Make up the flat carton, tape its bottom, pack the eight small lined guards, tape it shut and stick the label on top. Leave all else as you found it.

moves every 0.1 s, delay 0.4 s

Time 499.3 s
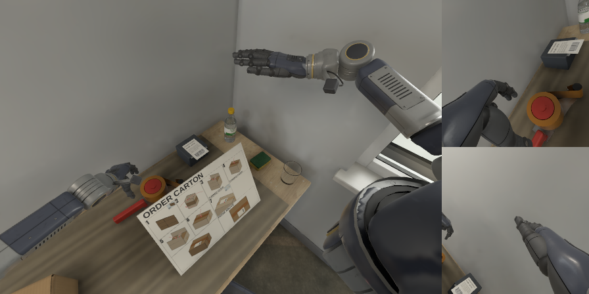C550 R526583372446582519423443528028t556604574i526641600m504653602r482645597l461623585e610570291 L419660336507599510516508402080t515501625i523406625m506404626r490460566l479461559e382595237 E480550

L508476505504518500500t500493500i500505500m500508500
L507477506504516500500t500497500i500505500m500505500e499467512
L507478506504516500500t500495500i500505500m500505500e500494502
L509478506504517499500t500491500i500505500m500505500
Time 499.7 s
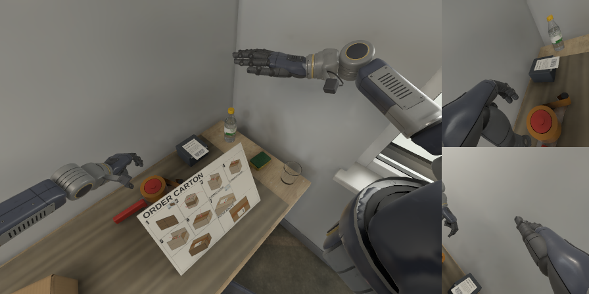C550 R526582372446582519423443528028t556604574i526641600m504653602r482645597l461623585e610570291 L424649339510599513488514402067t515494625i523413625m506412626r490460566l479461559e377580241 E480550

L510478505504518499500t500494500i500507500m500507500
L511480506504519500500t500491500
L511482507504519500500t500495500i500507500m500506500
L512485508504518500500m500506500
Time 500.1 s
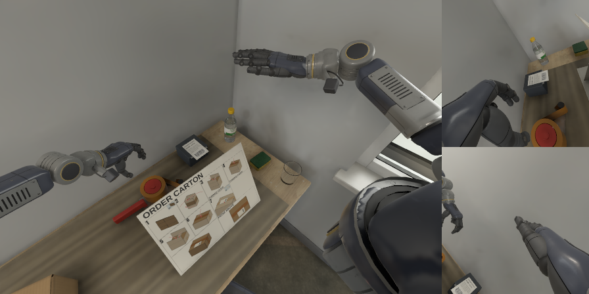C550 R526582372446582519423443528028t556604574i526641600m504653602r482645597l461623585e610570290 L427639342513598516464520409055t515489625i523419625m506418626r490460566l479461559e376567245 E480550

L513487510505517499500t500496500i500505500m500506500
L519489514508512496500t500496500i500504500m500505500e512515516
L525491518511504491500t500495500e513521512
L530496522512500488500t500494499i500503500m500504499r500499499e518530510
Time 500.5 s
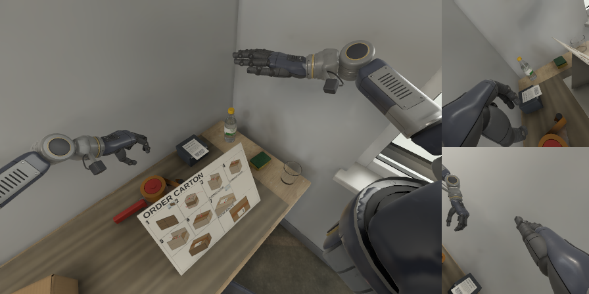C550 R526582372446582519423443528028t556604574i526641600m504653602r482645597l461623585e610570291 L432631346518597517440525424038t515480625i523427625m506426626r490460566l479461559e378578246 E480550

L533503524513498488500t500498500i500501500m501500500r500499500
L535509527514498487500
L536511528514498487500m500499500
L537512528513497487500e546538515
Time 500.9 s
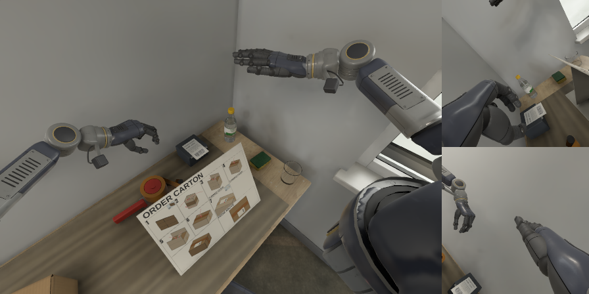C551 R526582372446582519423443528028t556604574i526641600m504653602r482645597l461623585e610570290 L440626352528593525433537436029t515476625i523431625m506432626r490460566l479461559e383585251 E480550

L536512527513497488500e549531516
L523509517509498492500e536520511
L508504504504499497500e515508504
hold
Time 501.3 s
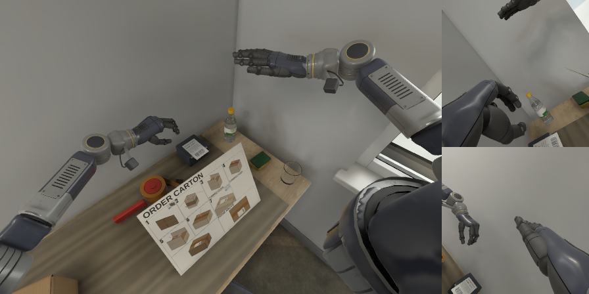C550 R526582372446582519423443528028t556604574i526641600m504653602r482645597l461623585e610570290 L458630367545577544445564446027t515474625i523432625m506432625r490459566l479461559e397603257 E480550

hold
L499498498
hold
L501498499
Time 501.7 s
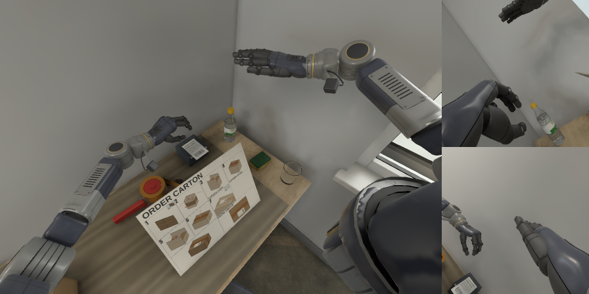C551 R526582372446582519423443528028t556604574i526641600m504653602r482645597l461623585e610570290 L466633374551568553453574451027t515474625i523432625m506432625r490459566l479461559e411612260 E480550

L501498499
hold
hold
hold
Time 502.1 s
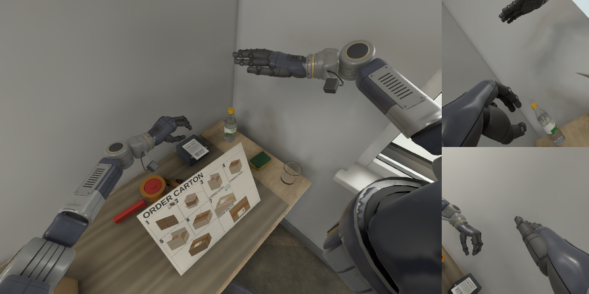C550 R526582372446582519423443528028t556604574i526641600m504653602r482645597l461623585e610570290 L466632374551567553453574452027t515474625i523432625m506432625r490459566l479461559e411612261 E480550

R499501498 L500501499
R499506498e499506502 L500505499e501506502
R499512498e499512502 L500511498e500512501
R500516499e499518502 L499516498e500517501
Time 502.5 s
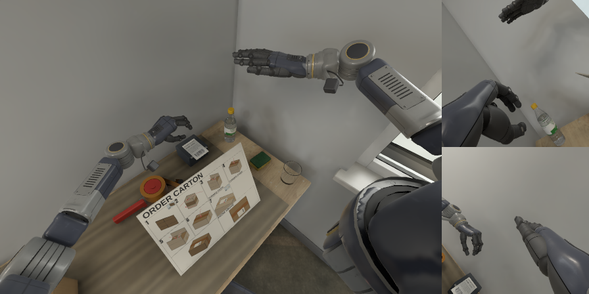C551 R526582372446582519423443528028t556604574i526641600m504653602r482645597l461623585e610570290 L466632374551568553453574452027t515474625i523432625m506432625r490459566l479461559e411612261 E480550

R499519499e499521502 L499520499e502520501
R499524498e499524502 L499525499e504522501
R499524498e499524501 L500524498e503521501
R500521498e499521502 L500521498e501520501
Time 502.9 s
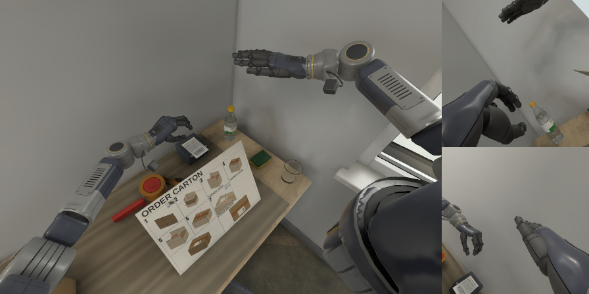C550 R526583372446582519423443528028t556604574i526641600m504653602r482645597l461623585e610569290 L466632374551568553453574452027t515474625i523432625m506432625r490459566l479461559e411611261 E480550

R499520498e499521502 L499520498e501520501
R499519498e499520502 L499519498e501520501
R499519498e499520502 L499519498e501519502
R500518499e499519502 L499518499e500519502
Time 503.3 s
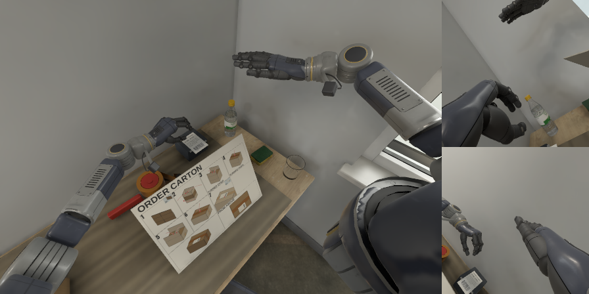C551 R526584372446582519423443528028t556604574i526641600m504653602r482645597l461623585e610571290 L466634374551568553453574452027t515474625i523432625m506432625r490459566l479461559e412611261 E480550

R500519499e499520502 L500519499e500520502
R499520498e499521502 L500520498e501521501
R499520498e499521502 L499520498e501520501
R499519498e499521502 L499520498e501519501
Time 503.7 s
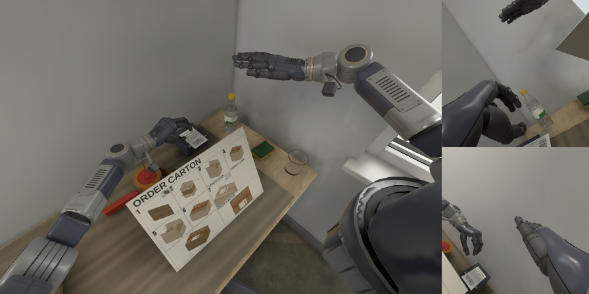C550 R526584372446582519423443528028t556604574i526641600m504653602r482645597l461623585e610571290 L466634374551568553453574452027t515474625i523432625m506432625r490459566l479461559e412611261 E480550

R499518499e499519502 L499518499e500519502
R499519499e499520502 L500519499e501520502
R500520498e499521502 L500520499e501520501
R500519498e499521502 L500519498e501520501
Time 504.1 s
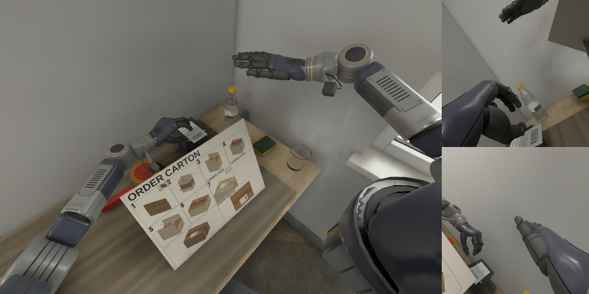C551 R526584372446582519423443528028t556604574i526641600m504653602r482645597l461623585e610570290 L466634374551568553453574452027t515474625i523432625m506432625r490459566l479461559e412611261 E480550

R499518498e499520502 L499518498e500519501
R499518498e499519502 L499518498e500519501
R499517499e499518502 L499517499e500519502
R500514499e499516503 L500514499e498518502
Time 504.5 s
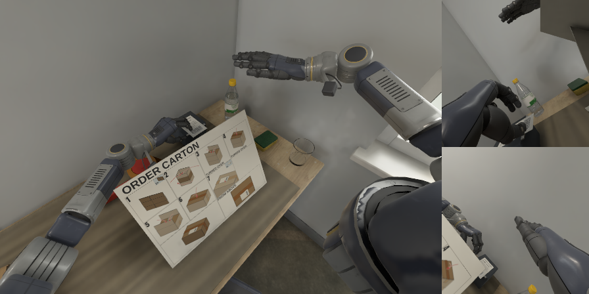C551 R526584372446582519423443528028t556604574i526641600m504653602r482645597l461623585e610570290 L466634374551568553453574452027t515474625i523432625m506432625r490459566l479461559e412611261 E480550

R499508499e499511502 L500508499e498512502
R499502498 Le500504501
L499499498
hold
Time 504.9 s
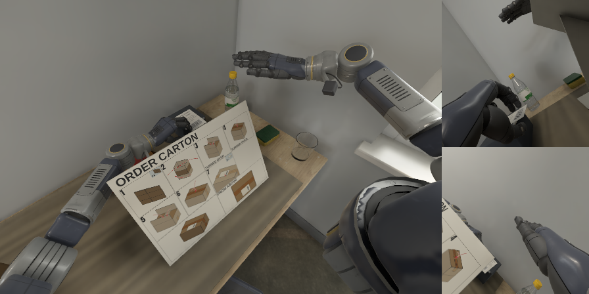C550 R526583372446582519423443528028t556604574i526641600m504653602r482645597l461623585e610570290 L466633374551568553453574451027t515474625i523432625m506432625r490459566l479461559e412611261 E480550

hold
hold
L503501506
L507502512501500499500
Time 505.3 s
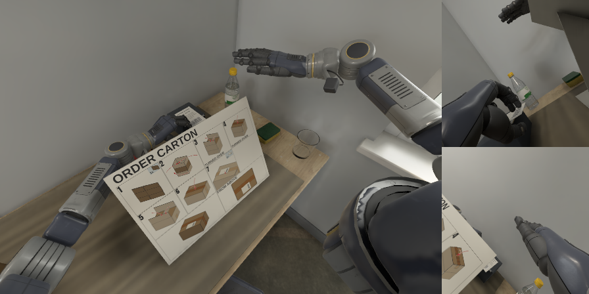C550 R526582372446582519423443528028t556604574i526641600m504653602r482645597l461623585e610570291 L466632374551568553453574452027t515474625i523432625m506432625r490459566l479461559e411611261 E480550

L509503514
L508503515
L507502515500500500500
L506502513
L503501507
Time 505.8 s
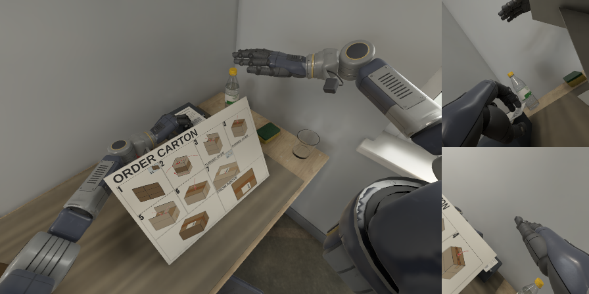C550 R526582372446582519423443528028t556604574i526641600m504653602r482645597l461623585e610570291 L468633377552567553453574452027t515474625i523432625m506432625r490459566l479461559e414611264 E480550

L501500501
hold
Lt500495500i500504500m500504500
Lt500494500i500505500m500505500
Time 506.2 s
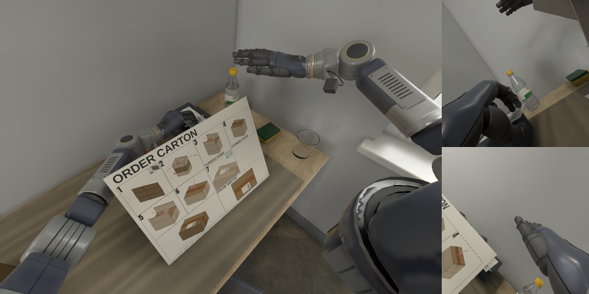C551 R526582372446582519423443528028t556604574i526641600m504653602r482645597l461623585e610570290 L471634384552567553453574452027t515474625i523432625m506432625r490459566l479461559e420607271 E480550

Lt500494500i500505500m500505500
Lt500494500i500505500m500505500
Lt500495500i500505500m500505500
Lt500494500i500505500m500505500
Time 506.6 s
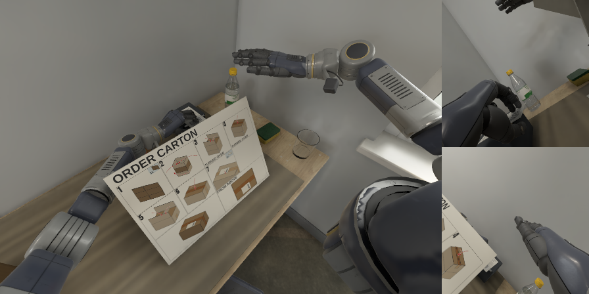C551 R526582372446582519423443528028t556604574i526641600m504653602r482645597l461623585e610570290 L472634385552567553454574452025t515473625i523433625m506433625r490459566l479461559e421607272 E480550

Lt500494500i500505500m500505500
Lt500494500i500505500m500501500
Lt500495500
Lt501492497i499504498m500504498r500500499
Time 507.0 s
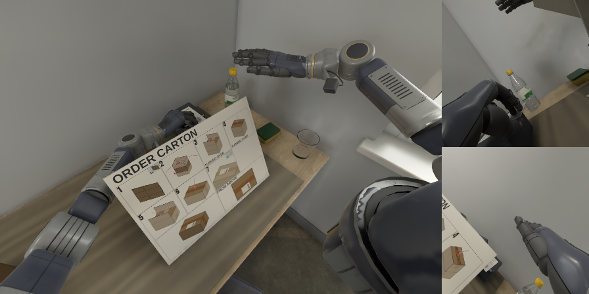C551 R526582372446582519423443528028t556604574i526641600m504653602r482645597l461623585e610570290 L472634385552567553454574452009t515465625i523441626m506441625r490459566l479461559e421607272 E480550

Lt501490496i499506497m500507497r500500498l500499498
Li499507497m500507497r500500497
Lt501491497i499508498m499507498
L499500498i498508497m499508497r500500498l501500499
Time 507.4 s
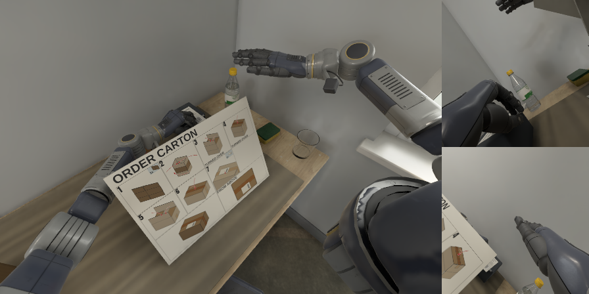C550 R526582372446582519423443528028t556604574i526641600m504653602r482645597l461623585e610570291 L472634385552567553454575452000t515458625i524444626m506442626r490459566l479461559e421607272 E480550

Lt501489496i498508497l501500499
L499499498t501488495i498509496l500500499
L497494495t501487495i498509497m500508496r500500499l500500499
L496486493t502486495m499509496
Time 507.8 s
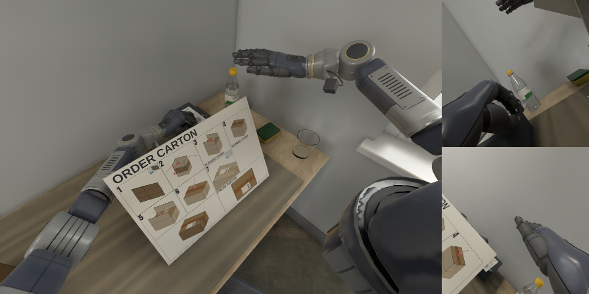C551 R526582372446582519423443528028t556604574i526641600m504653602r482645597l461623585e610570290 L472634385552567554454575452000t515456624i524445626m506444625r490459563l478460557e421607272 E480550

L495481491t502485494i498509497r500499499l500500499e485497494
L496477492t502484493i498510496m499509495e484495496
L496468492e482492497
L496458492t503482492i498511495m500510495r499500499e478486498
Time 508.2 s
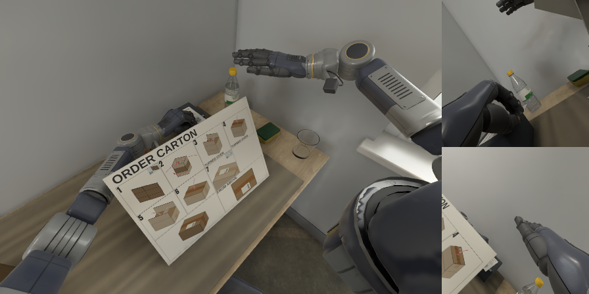C551 R526582372446582519423443528028t556604574i526641600m504653602r482645597l461623585e610570290 L471633384552567553453574452000t515456624i523446625m507445625r490459562l479460556e420607271 E480550

L496452492e476480499
L496454492t503480491m499511495l501499499e479479501
L498472494t503479490i497511495m499511494r500500499e488486501
L499490497t503478490i497512495m499512494e497495501
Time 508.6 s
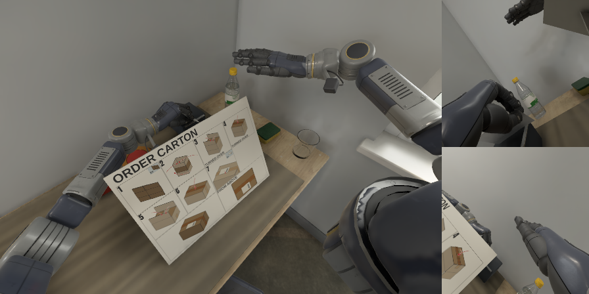C551 R526582372446582519423443528028t556604574i526641600m504653602r482645597l461623585e610570290 L470620381552567553454574452000t515456624i523446625m506445625r490459561l478460555e413606269 E480550

Lt503477489m499513493l500500499e501500501
L500500499
Lt503475488i496514494r500499499
Lt503474487m496514492
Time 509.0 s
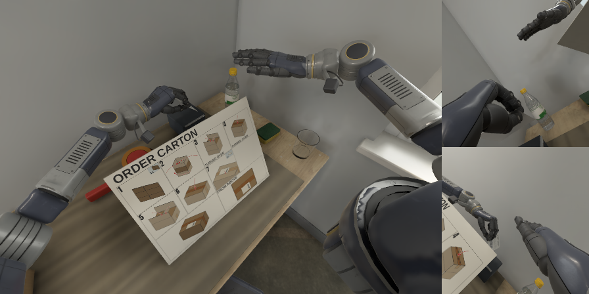C550 R526582372446582519423443528028t556604574i526641600m504653602r482645597l461623585e610570291 L469606379552567553453574452000t515456624i524446625m507445625r490459560l479459555e404598268 E480550

L499499498
Lt504472486i497515493m498515492r500500499
Lt506471485i497517492l500500499
hold
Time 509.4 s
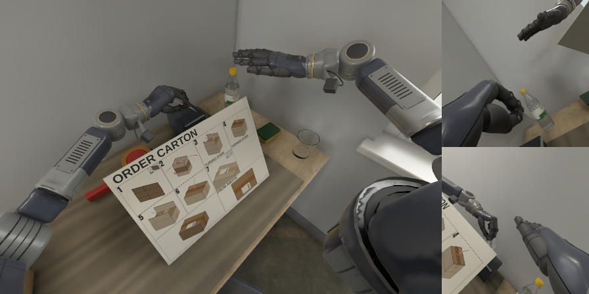C551 R526582372446582519423443528028t556604574i526641600m504653602r482645597l461623585e610570290 L469606379552567553453574452000t516456624i523446625m509446625r490458559l478460554e404598268 E480550

Lt504470483i497518491m498516490
hold
Lt504468482i498519491m497516490r500499499l501499499
Le509510499
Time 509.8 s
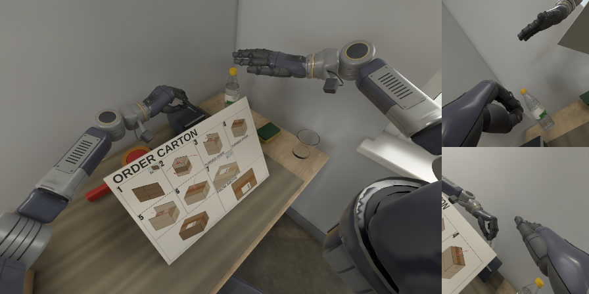C551 R526582372446582519423443528028t556604574i526641600m504653602r482645597l461623585e610570290 L469606379552567553454574452000t515455624i523446625m507446625r490458559l478460553e404598268 E480550

Lt505467480i498520490m497517489e515517499
Lt505466479e516516499
Lt505465479i498521489m498518489r500500499e516514499
Le517514500
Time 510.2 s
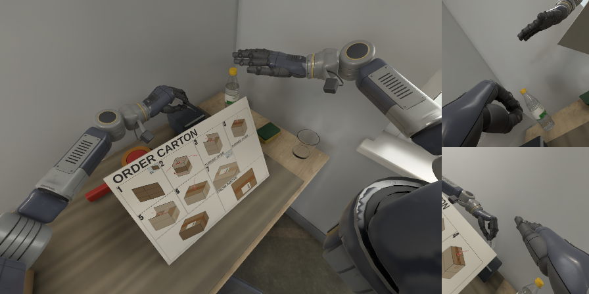C551 R526582372446582519423443528028t556604574i526641600m504653602r482645597l461623585e610570290 L469606379552567553454574452000t515455623i521446625m507446625r490458558l478459553e404598268 E480550

Lt505464477m498519488e518513500
Lt505463476i495521489e519511500
Le519510501
Lt505461475i495522489m499520487l500500499e519510501
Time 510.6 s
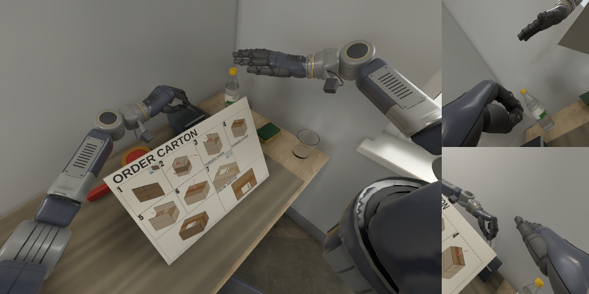C551 R526582372446582519423443528028t556604574i526641600m504653602r482645597l461623585e610570290 L469606379552567553454574452000t516455623i523446625m506447625r490457557l479459552e410605267 E480550

Le520509502
Le521507502
Lt505462475i495523488r499499499e521506502
Le521505503
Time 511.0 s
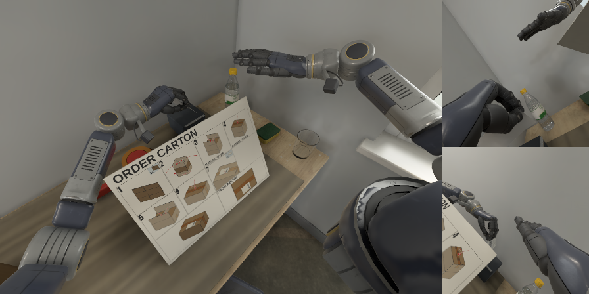C550 R526582372446582519423443528028t556604574i526641600m504653602r482645597l461623585e610570290 L469606379552567553454574452000t516455623i524446625m506446625r490458557l479459552e418610267 E480550

L494498496499500501500e514503502
L478496487493500505500e496498500
L463494478487500508500
L457493475485500509500
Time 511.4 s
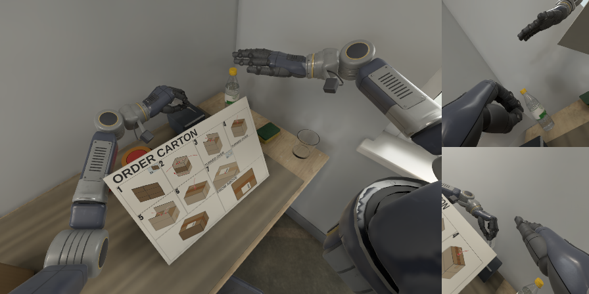C551 R526582372446582519423443528028t556604574i526641600m504653602r482645597l461623585e610570291 L468606379552567553454574452000t515455623i524446625m505446625r490457556l478459551e427614268 E480550

L458494475485500509500
L461493476485500510500
L466491477485500510500
L475488479485500510500
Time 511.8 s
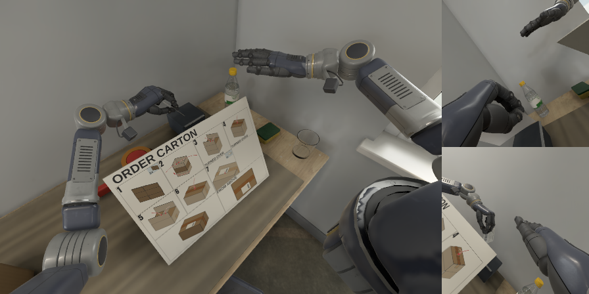C551 R526582372446582519423443528028t556604574i526641600m504653602r482645597l461623585e610570290 L457605372546577544448564443000t516455623i524446625m506446625r489457556l478459551e426614267 E480550

L485485480489498508500
L496484481498492505500
L506483483505487503500
L514481484509486502500
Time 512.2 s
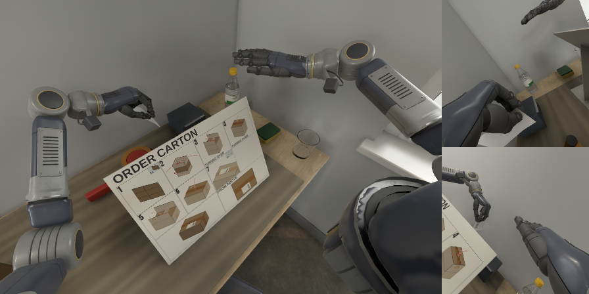C551 R526582372446582519423443528028t556604574i526641600m504653602r482645597l461623585e610570290 L441602362534591525441541431000t516455623i524446625m506446625r489457556l478459551e416608268 E480550

L520478485510486502500
L526477486509485502500
L529476487509485502500
L529476487509486502500
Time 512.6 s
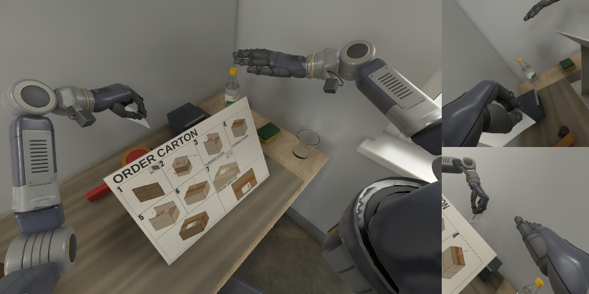C551 R526582372446582519423443528028t556604574i526641600m504653602r482645597l461623585e610570290 L440595355523593528448536422000t516455623i524446625m506446625r489457556l478459551e413608266 E480550

L528476486510486502500
L528477486510485502500
L529478487509485502500
L529479489509485502500
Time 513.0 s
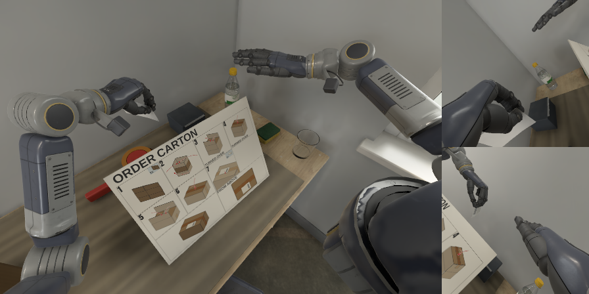C550 R526582372446582519423443528028t556604574i526641600m504653602r482645597l461623585e610570291 L451585350512588545465546419000t516455623i525446625m506446625r489457556l478459551e418614263 E480550

L527481489510487501500
L524484490510493499500e513497507
L521487491510500497500t504462476
L518490492510507495500
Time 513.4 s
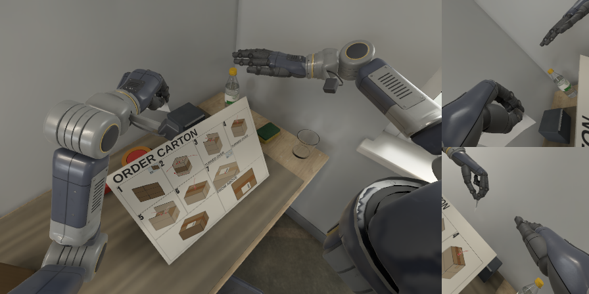C550 R526582372446582519423443528028t556604574i526641600m504653602r482645597l461623585e610570291 L464575345498581559482557420000t516455623i525446625m506446625r489457556l478459551e426614267 E480550

L517492493511511493500
L516494494511512493500
L516495494511513493500
L517496494511513493500
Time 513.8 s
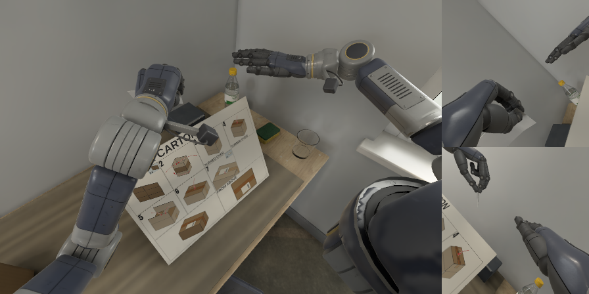C550 R526582372446582519423443528028t556604574i526641600m504653602r482645597l461623585e610570291 L474568342496571570489569429000t516455623i524446625m506446625r489457556l478459551e432613270 E480550

L516497495511513493500
L516497495511513493500
L516497495510512493500
L517497495511512493500
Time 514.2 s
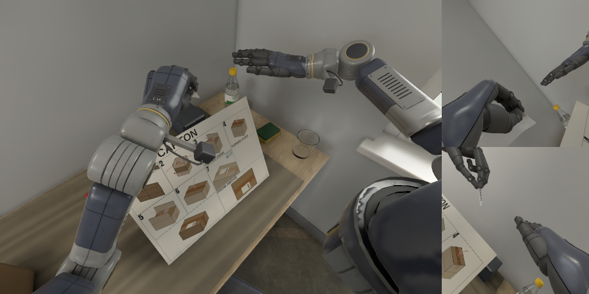C550 R526582372446582519423443528028t556604574i526641600m504653602r482645597l461623585e610570291 L483565340517559579484581443000t516455623i524446625m506446625r489457556l478459551e431620263 E480550

L514497496510511494500
L507498497505507497500
Li494523487
L499499498501500499500
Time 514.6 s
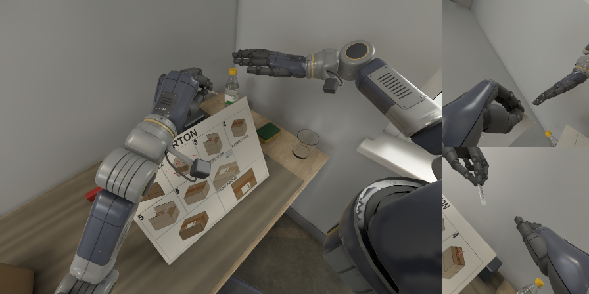C550 R526582372446582519423443528028t556604574i526641600m504653602r482645597l461623585e610570291 L491563339537543582484590460000t516455623i524446625m506446625r489457556l478459551e431625254 E480550

hold
L500499498500500500500
L500499499
hold
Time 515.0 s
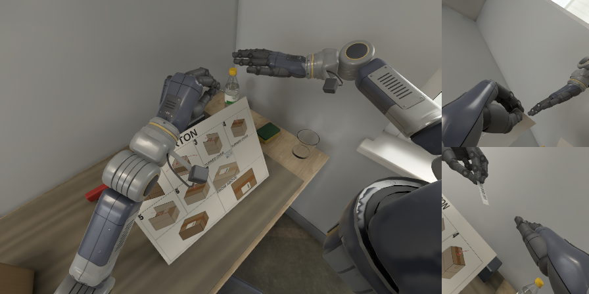C550 R526582372446582519423443528028t556604574i526641600m504653602r482645597l461623585e610570291 L494563338545536582485593467000t515455623i523446625m506446625r489457556l478459551e429626251 E480550

Le495498502
Le485493506
Le476489508
Lt504463476i495524487m499521486e473485510
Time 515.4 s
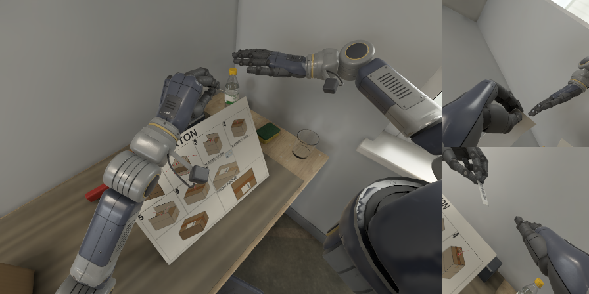C550 R526582372446582519423443528028t556604574i526641600m504653602r482645597l461623585e610570291 L494562338545536582485593468000t515455623i523446625m505446625r489457556l478459551e430626250 E480550

Le472483510
Le472481511
Le472478511
Le473476511
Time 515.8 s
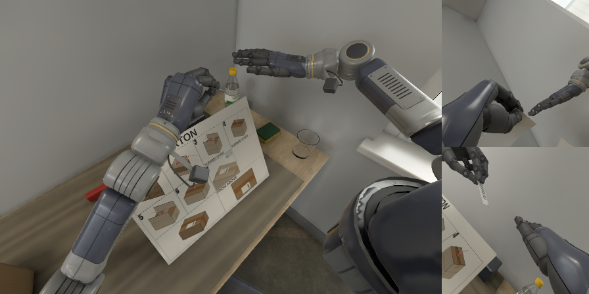C550 R526582372446582519423443528028t556604574i526641600m504653602r482645597l461623585e610570291 L494563338545535582485593468000t515455623i523446625m505446625r489457556l478459551e424624252 E480550

Le474473511
Le474470511
Le475467512
Le477464512
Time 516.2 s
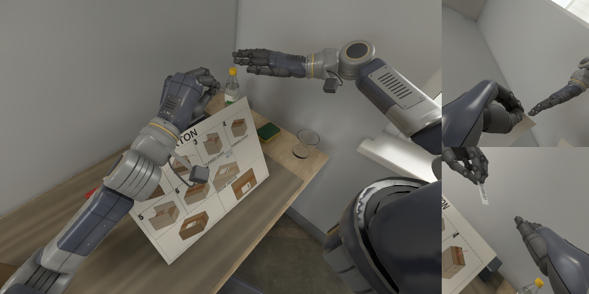C550 R526582372446582519423443528028t556604574i526641600m504653602r482645597l461623585e610570291 L494562338545535582485593468000t515455623i524447625m506446625r489457556l478459551e412616257 E480550

Le479460512
Le483462510
hold
hold
